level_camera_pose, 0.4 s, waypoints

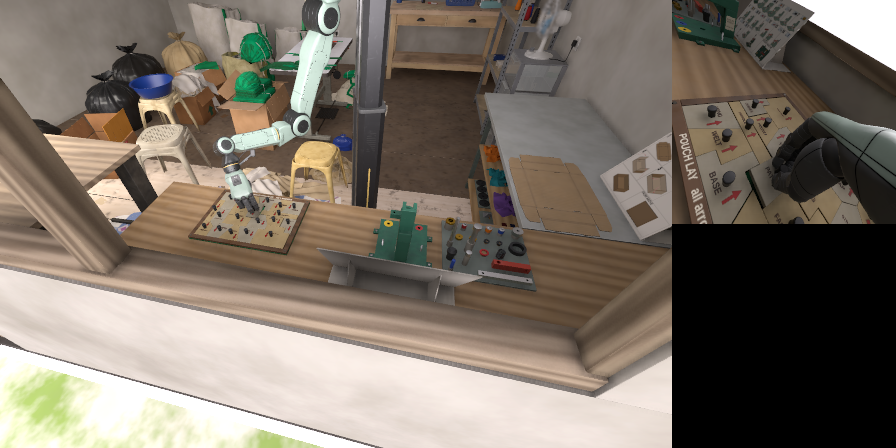R -367 843 967, 12 99 7, 33 3 -94, 6, tips 19 42 149, 31 67 150, 8 67 150, -14 51 70. Base. Camera 886, -2 70 71, 100 2 0
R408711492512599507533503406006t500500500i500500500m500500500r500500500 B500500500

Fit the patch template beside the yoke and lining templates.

R408712492506600503533501406000t501506499i499496499m500498499
